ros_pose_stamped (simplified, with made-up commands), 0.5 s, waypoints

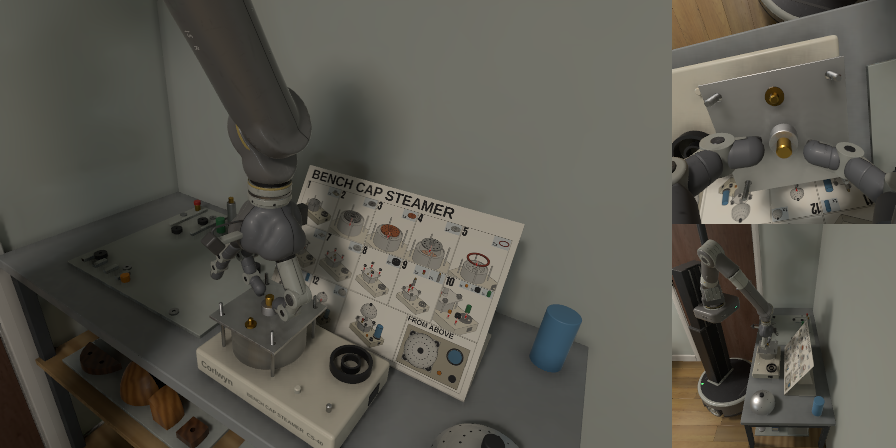R 498 -33 936, -1 2 -100, -17 99 2, 33, tips 0 -29 157, 30 112 167, 0 27 160, -30 116 164. Base. Camera 282 -511 1342, 51 73 -45, 84 -54 7
pose: {position: {x: 0.4983, y: -0.0328, z: 0.9357}, orientation: {x: 0.084, y: -0.996, z: -0.008, w: 0.002}}
gripper: {position: 0.0327}
thumb: {thumb_x: 0.0000, thumb_y: -0.0290, thumb_z: 0.1574}
index: {index_x: 0.0303, index_y: 0.1120, index_z: 0.1667}
middle: {middle_x: 0.0000, middle_y: 0.0270, middle_z: 0.1597}
ring: {ring_x: -0.0303, ring_y: 0.1162, ring_z: 0.1638}
base: {forward: 0.0000, left: 0.0000, turn_left: 0.000}

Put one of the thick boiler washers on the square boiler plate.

pose: {position: {x: 0.4977, y: -0.0311, z: 0.9483}, orientation: {x: 0.084, y: -0.996, z: -0.008, w: 0.003}}
gripper: {position: 0.0222}
thumb: {thumb_x: 0.0000, thumb_y: -0.0236, thumb_z: 0.1560}
index: {index_x: 0.0303, index_y: 0.1215, index_z: 0.1596}
middle: {middle_x: 0.0000, middle_y: 0.0181, middle_z: 0.1567}
ring: {ring_x: -0.0303, ring_y: 0.1214, ring_z: 0.1595}
base: {forward: 0.0001, left: 0.0000, turn_left: -0.001}
